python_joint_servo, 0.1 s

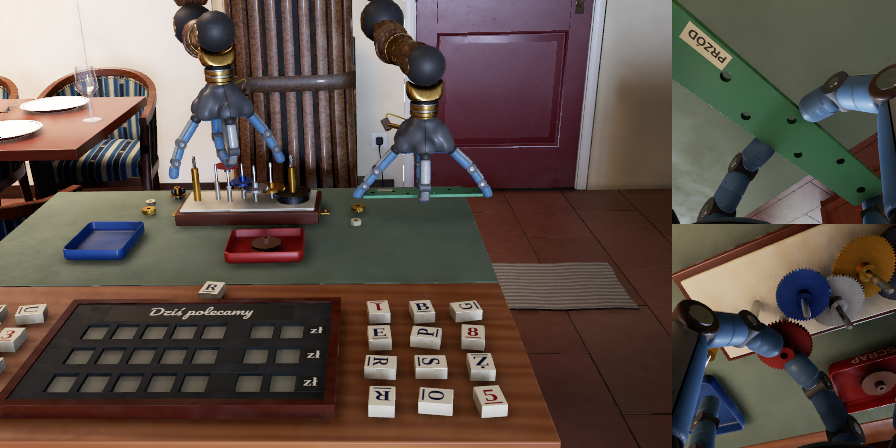R joints -5 -3 -10 104 -1 -100 -6, 497 -123 878, 0 0 -100, 93 37 0, 10, tips 0 -15 162, 120 0 176, 0 15 162, -115 0 177. L joints -10 2 18 88 0 -90 -12, 543 296 804, 0 0 -100, -100 8 0, 35, tips 0 30 163, 139 0 164, 0 -25 162, -137 0 164. Torso joints 600. Base. Camera 2003 87 1337, -93 1 -37, 3 100 -3
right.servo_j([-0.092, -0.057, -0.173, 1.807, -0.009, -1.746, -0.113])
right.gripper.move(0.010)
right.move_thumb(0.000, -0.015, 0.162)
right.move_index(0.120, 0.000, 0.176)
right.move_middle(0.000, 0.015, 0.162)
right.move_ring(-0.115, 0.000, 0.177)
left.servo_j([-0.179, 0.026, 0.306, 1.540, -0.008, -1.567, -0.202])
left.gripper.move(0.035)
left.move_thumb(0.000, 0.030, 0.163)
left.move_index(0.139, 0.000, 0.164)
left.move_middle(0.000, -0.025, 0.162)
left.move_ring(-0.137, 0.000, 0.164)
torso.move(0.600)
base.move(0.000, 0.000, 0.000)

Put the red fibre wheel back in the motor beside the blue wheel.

right.servo_j([-0.093, -0.060, -0.172, 1.764, -0.009, -1.699, -0.113])
right.gripper.move(0.000)
right.move_thumb(0.000, -0.010, 0.159)
right.move_index(0.119, 0.000, 0.176)
right.move_middle(0.000, 0.008, 0.157)
left.servo_j([-0.179, 0.026, 0.306, 1.541, -0.008, -1.569, -0.202])
left.gripper.move(0.020)
left.move_thumb(0.000, 0.015, 0.153)
left.move_index(0.131, 0.000, 0.170)
left.move_middle(0.000, 0.000, 0.143)
left.move_ring(-0.130, 0.000, 0.169)
